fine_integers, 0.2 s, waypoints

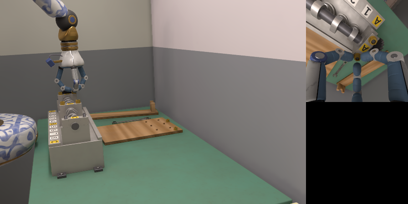R 366 132 152, 0 0 -100, -13 99 0, 17, tips 0 -17 132, 14 8 133, -14 9 133. Base. Camera 306 -1027 353, 29 93 -22, 95 -30 -4
36571,13185,15205,2097,-31339,17,1725,0,-1663,13248,1425,845,13291,-1431,857,13267,0,0,0

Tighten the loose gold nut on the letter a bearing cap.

36574,13194,15183,6438,-30743,20,696,0,-1163,13248,925,545,13291,-1031,557,13267,0,1,0
